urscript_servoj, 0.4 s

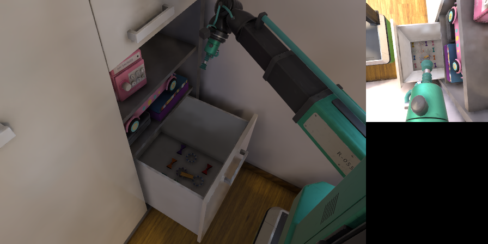R joints -61 100 118 118 -145 109 -119, 283 635 56, -56 10 -82, -9 98 18, 40. Torso joints 313. Camera -333 331 612, 54 33 -77, 52 -85 0
servoj([-1.0645, 1.7482, 0.118, 0.118, -2.5336, 1.9043, -2.0687])
rq_move(0)
set_torso([0.313])

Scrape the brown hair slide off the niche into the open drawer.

halt
